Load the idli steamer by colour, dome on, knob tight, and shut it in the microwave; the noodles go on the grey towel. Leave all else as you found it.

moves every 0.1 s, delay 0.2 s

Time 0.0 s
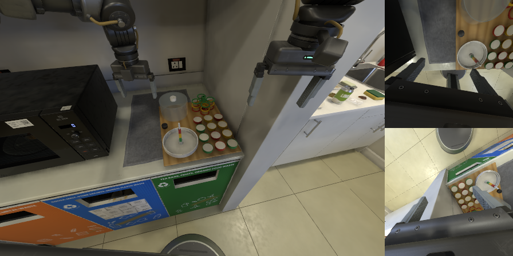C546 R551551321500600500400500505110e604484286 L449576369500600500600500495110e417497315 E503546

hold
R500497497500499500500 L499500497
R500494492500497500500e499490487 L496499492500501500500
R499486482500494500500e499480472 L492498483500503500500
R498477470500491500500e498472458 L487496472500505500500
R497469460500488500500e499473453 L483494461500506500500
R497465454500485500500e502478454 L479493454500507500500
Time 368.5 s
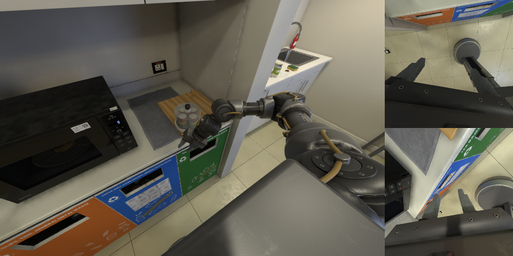C546 R489647356443582509579557478044e591583351 L391568252500600500598500521110e369494193 E468546

R514505508484541513500e524523475
R519505509484541513500e525520474
R523504510484541513500e524517474
R527503511484540513500e524513474
R531503511486539512500e523510475
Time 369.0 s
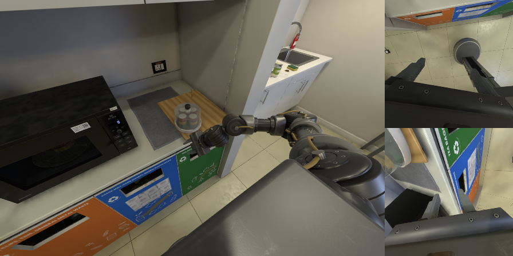C546 R497650360440573532518552416044e603595339 L391568252500600500598500521110e369494193 E468546

R534502511488537512500e522507476
R535502510489536512500e521505477
R536501509490535511500e521502479
R536500508491533511500e518500480
R535500506492530510500e517500481
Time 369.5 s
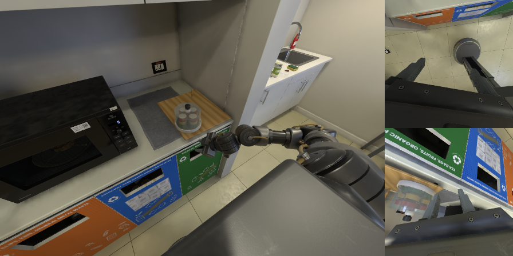C546 R512651365451571550458531415044e614597327 L391568252500600500598500521110e369494193 E468546

R533500505494527509500e515499483
R532499505495526509500e514497484
R529498504496523508500e512497486
R526498503497520507500
R523498501498517506500
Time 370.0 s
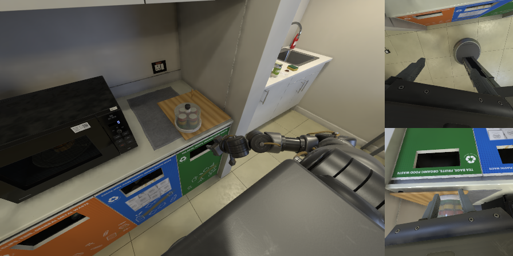C546 R531651368469571563415509448044e622596319 L391568252500600500598500521110e369494193 E468546

R519498501498515505500e508497493
R515498501499511503500
R510499501500508502500
R507499500500505501500
R503499500
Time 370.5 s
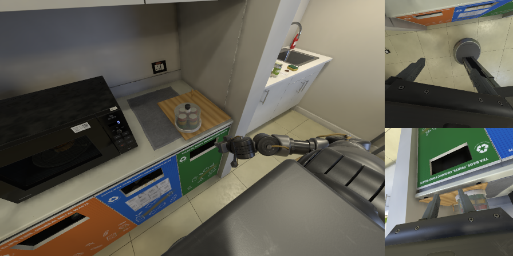C546 R540650369478571567405501468044e626594315 L391568252500600500598500521110e369494193 E468546

hold
R500501500500500500500
hold
hold
B500500501
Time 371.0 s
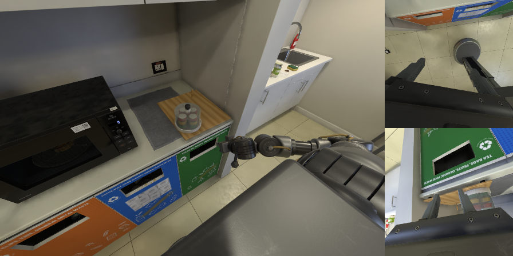C546 R541650369480571568404500471044e626594314 L391568252500600500598500521110e369494193 E468546

B500500506
B500500516
B500500528
R498499500 L499500499 B500500538
L499500498 B500500548
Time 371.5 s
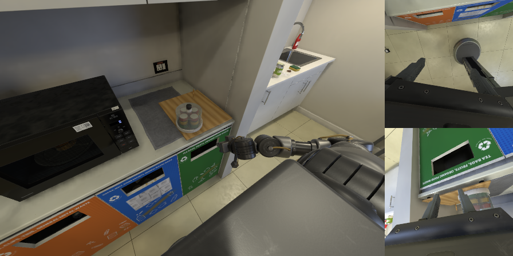C546 R541650369479570568404500471044e626594314 L391568252500600500598500521110e368494193 E468546

L499500498 B500500557
B500500564
B500500571
R499500500 L500500499 B500500576
B500500579
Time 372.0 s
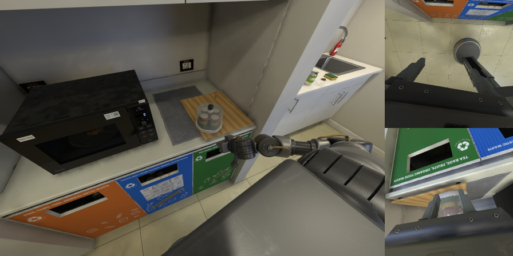C546 R541650369479570568404500471044e626595315 L391568251500600500598500521110e368494192 E468546

B500500581
B500500584
B500500582
B500500580
B500500575
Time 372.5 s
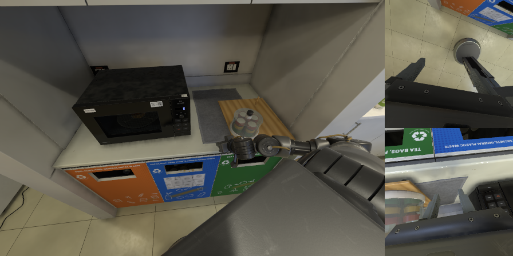C546 R541650369480571568404500471044e625595315 L391568251500600500598500521110e369494192 E468546

B500500570
B500500564
B500500555
R501500500 B500500547
B500500538
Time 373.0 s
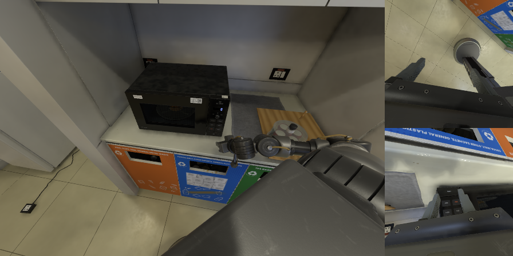C546 R541650369480570568404500471044e626595315 L391568251500600500598500521110e369494192 E468546

L501500501 B500500527
R501500500 B500500517
R502500499 L501500502
hold
R501500500
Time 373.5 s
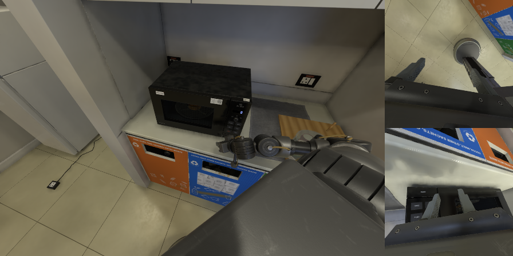C546 R541650369480570568404500471044e626595315 L391568251500600500598500520110e369494193 E468546

hold
hold
E499500
E488496
E466487
E444479
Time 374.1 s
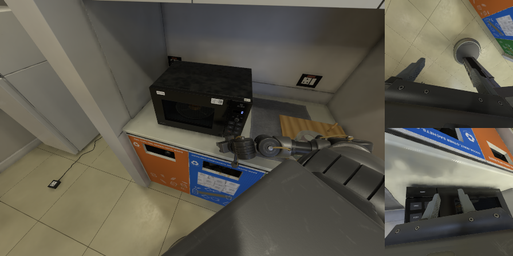C546 R541650369479570568404500471044e626594315 L391568251500600500598500521110e369494193 E468546

E436476
E450481
hold
hold
hold
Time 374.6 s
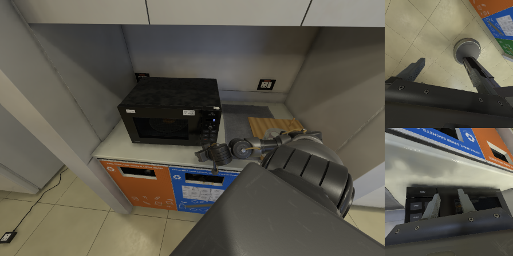C540 R504652373462570560415500447044e600596343 L390570221500600500589500545110e383496158 E453540

hold
hold
hold
R502500501501501500460
R504500502502503501460
R507501504503506502460
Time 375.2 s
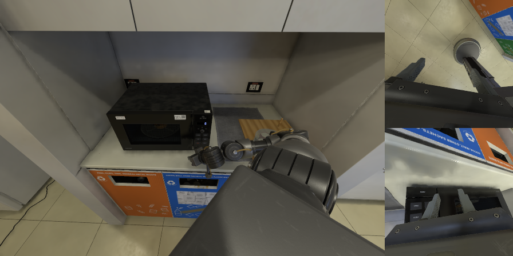C540 R502652374462570560416501446033e599597344 L390570219500600500588500547110e384496157 E452540

R511500506505509503500
R516500508506511503500
R521501509506513502500
R521501510507513502500
R519502509507512502500
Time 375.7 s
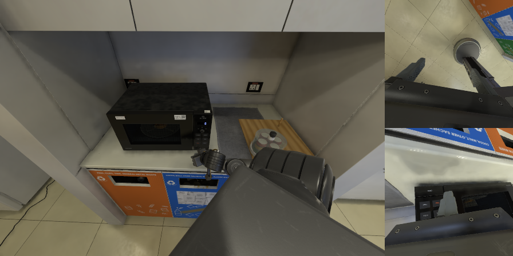C540 R507652376469564570409500459000e597623314 L390570219500600500588500547110e384496157 E452540

R516502508506510502500
R512502506504508501500
R507501504
R503500502501502500500
hold
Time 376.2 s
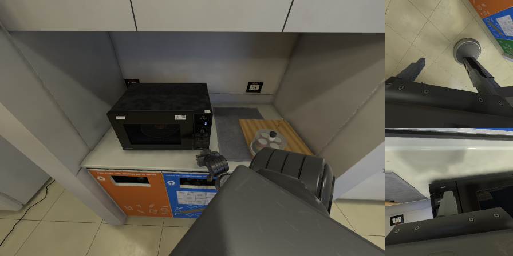C540 R515653379478558578404500473000e585638293 L390570219500600500588500547110e384496157 E452540

hold
hold
hold
hold
R500502505
R499506511
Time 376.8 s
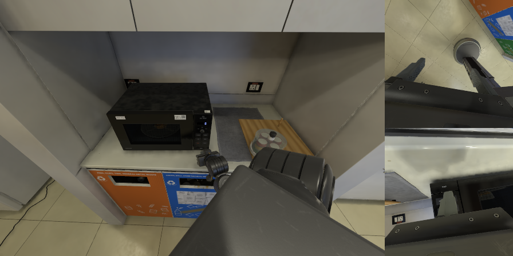C540 R515653379479558579404500474000e584638293 L390570219500600500588500547110e384496157 E452540

R499511522
R500516530
R500516535500500501500
R500514533
R499509526
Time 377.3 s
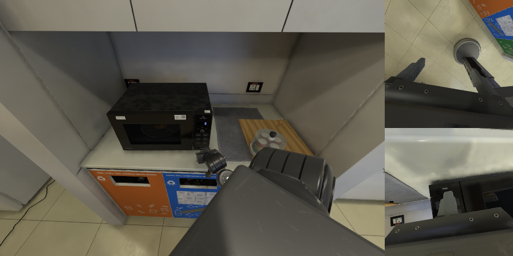C540 R515658389479557579403501474000e590632306 L390570219500600500588500547110e384496157 E452540

R500504518
R499501514
R500499515501500500500
R501498510502499500500
R503495503503497501500
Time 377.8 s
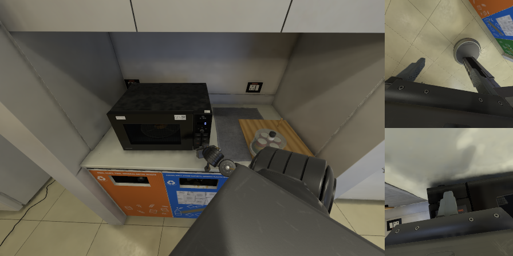C539 R514661399478558579404500473000e590630313 L390571220500600501588500547110e384496158 E452540

R504488489505493502500
R506481474507490503500
R507478465508489503500
R506481461507489503500
R505485470506491502500
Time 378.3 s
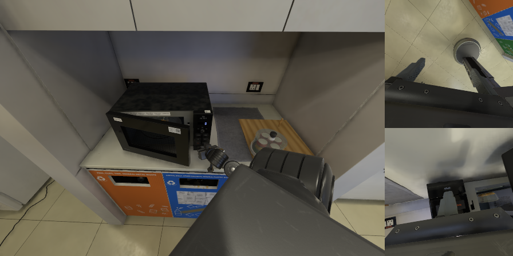C540 R516656389466551579408499461000e600625304 L390570219500600500588500547110e384496156 E452540

R503491481504494501500
R501496493
hold
hold
hold
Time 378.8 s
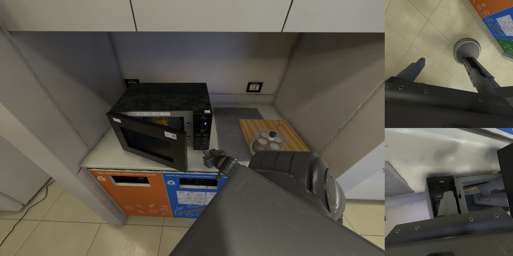C540 R518651380458545579412500453000e607621298 L390570219500600500588500547110e384496157 E452540

hold
R498498498501498501500
R495496498502496502500
R492491497504492504500
R488487495506489505500
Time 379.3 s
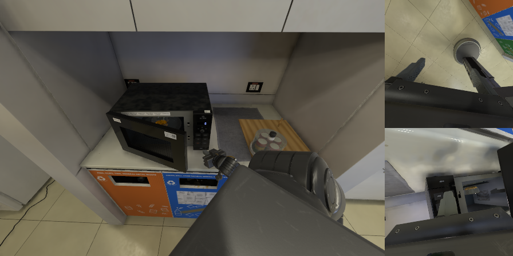C540 R517651380457544578412500452000e608620299 L390570219500600500588500547110e384496157 E452540

R485483493507486506500
R484482493508485507500
R483481492509484507500
R482482492508485507500
R476484495507485506500e500492520
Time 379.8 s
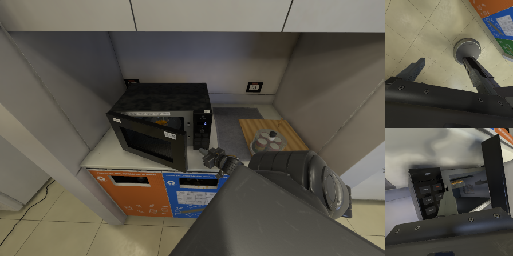C540 R510643377437530571425498434000e613612303 L390570219500600500588500547110e384496157 E452540

R469488497506486505500e493498524
R462492497504488504500
R458496494501490502500
R460498483500492500500
R465500470500494500500
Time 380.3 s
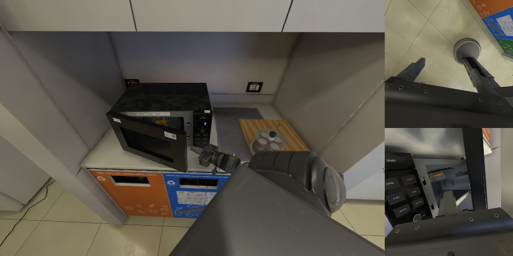C540 R493637374418517555444500417000e608614313 L390571219500600500588500547110e384496157 E452540

R471500458500496500500
R473499452500497500500
R473499450
R471500451
R469500453
